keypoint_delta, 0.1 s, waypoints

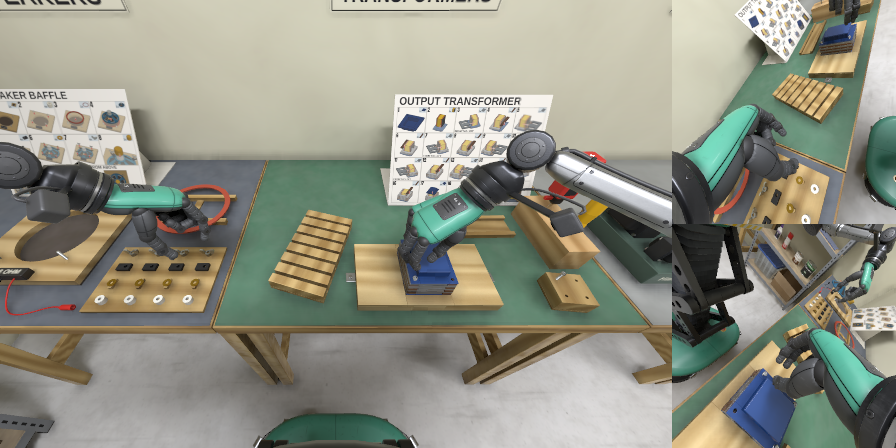R 160 376 263, -1 100 3, -97 0 -26, 18, tips 15 30 125, 23 63 125, 6 63 126, -9 40 66, -22 39 59. L -265 350 280, 12 99 -12, -70 -1 -71, 26, tips 15 -18 125, 15 -75 126, 6 -43 74, -10 -40 66, -22 -39 60. Base. Head 0 42. Camera 516, 0 73 68, 100 0 0

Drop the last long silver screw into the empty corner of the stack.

R521503501495500498504500501t500500500i501500500m500500500r500500500l500500500 L500500500497500497503500503t500500500i500500500m500500500r500500500l500500500 B500500500 E496499
